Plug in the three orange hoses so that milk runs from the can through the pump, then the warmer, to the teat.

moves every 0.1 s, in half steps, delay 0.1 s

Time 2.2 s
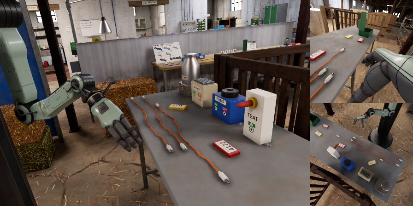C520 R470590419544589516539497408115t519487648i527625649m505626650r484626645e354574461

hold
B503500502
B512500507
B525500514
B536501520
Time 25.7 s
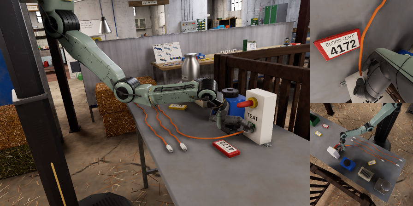C520 R586609439586546479479571568018t522530630i523582631m508553589r487548578e465561464

R490490505t500501499
R488484516
R485480519i500499500
R488480519t500501500
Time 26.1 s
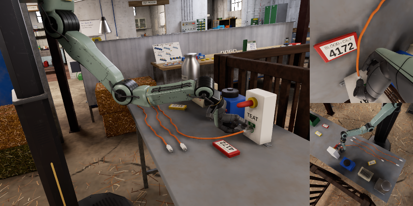C520 R583606441586546478480571568017t522531629i523581631m507553590r487548580e462563466

R491486513
R497492508
hold
hold
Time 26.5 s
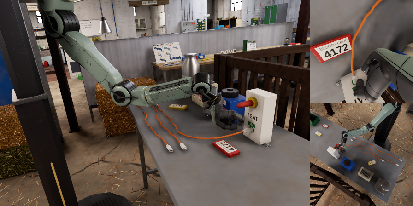C520 R582604443586546478480571568016t522532629i523581631m507553590r487548580e461565467

hold
R483496496
R467494493504504500500
R447492502515510502500
R434490515525516506500
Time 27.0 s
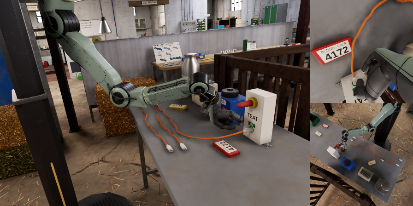C520 R577603442585547477481568571016t522532629i523581631m507553590r487548580e456568467

R437494531529518507500
R448496545530518505500
R454498554531520503500
R456498557531520503500
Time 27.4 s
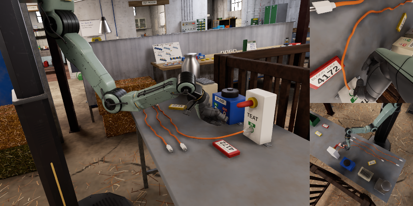C520 R563602450580555477489551586016t522532629i523581631m507553590r487548580e446575470

R458498561531518503500
R460498562532518502500
R462498563532520502500
R462498563529520502500
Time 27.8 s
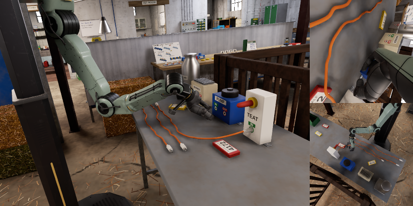C520 R554601464575562479503528596016t522532629i523581631m507553590r487548580e436581476

R461498561529520502500
R461498561531520501500
R462498559529520502500
R461498558531518503500
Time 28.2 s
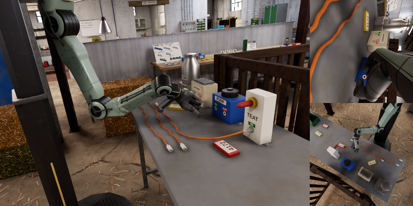C520 R545601477571568482519506598016t522532629i523581631m507553590r487548580e424585482

R461498558531518503500
R461498558530520505500
R462496559530520505500
R462498556530520505500
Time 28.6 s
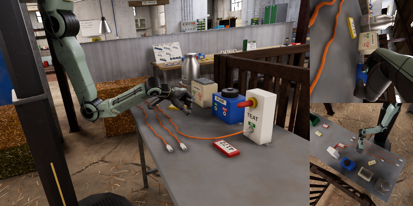C520 R536601490566574488534485593016t522532629i523581631m507553590r487548580e411588486

R463498555529518507500
R463498555530518509500
R463498555531518510500
R464498553530516512500
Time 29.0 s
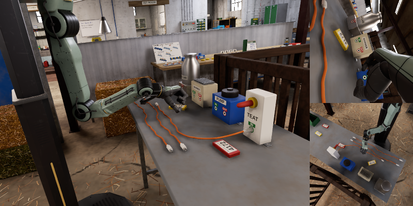C520 R528600503560580496549468581016t522532629i523581631m507553590r487548580e400589489

R465498551527516513500
R467500552529516514500
R468502551530516517500
R467502548527514517500
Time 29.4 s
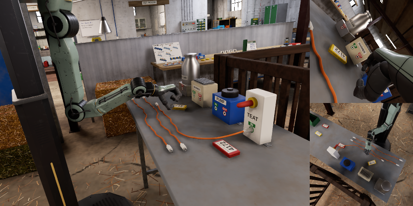C520 R519601515551586507562457566016t522532629i523581631m507553590r487548580e391588489

R467502548526514519500
R469504549527514522500
R472506548525514523500
R473508547523514524500
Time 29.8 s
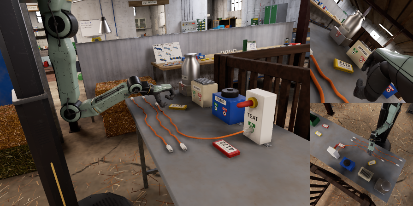C520 R512602527539590520576457549016t522532629i523581631m507553590r487548580e387588488

R473510547521514527500
R471512546519514529500
R474514545518514528500
R474516545517514530500
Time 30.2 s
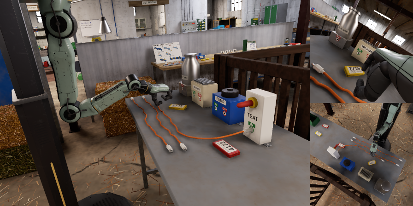C520 R505604537523593530588468534016t522532629i523581631m507553590r487548580e388588486

R474516545514514530500
R476518544511516531500
R478520543509516530500
R478518538506514528500
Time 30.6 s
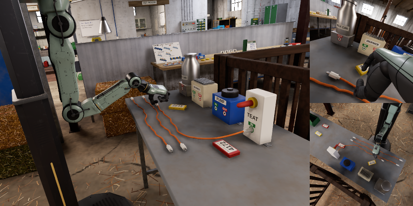C520 R498608547505592538597486520016t522532629i523581631m507553590r487548580e392588486

R483514530503512521500
R490508520501508513500
R495504508
hold
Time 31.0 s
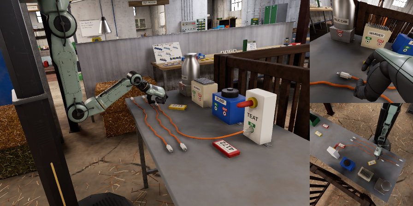C520 R495611553496592540599499512016t522532629i523581631m507553590r487548580e395589487

R500500500502500501500
hold
hold
R498506518500496500500
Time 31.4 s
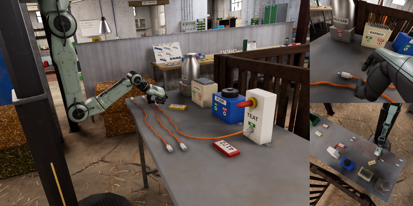C520 R495611553495591540599500512016t522532629i523581631m507553590r487548580e395589487

R497512538500490500500
R498522556500486500500
R497530560500486500500
R497536541500490500500
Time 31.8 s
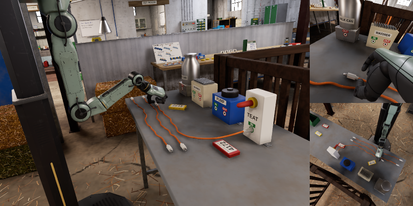C520 R494615563492591540598500519016t522532629i523581631m507553590r487548580e399589489

R498538515
R499530502
R498516499
R500512500
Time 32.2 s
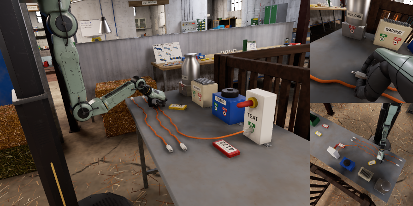C520 R494621566491591540597500523016t523532628i523581631m507553590r487548580e399589489

R500512500
hold
hold
R500508500t499501501
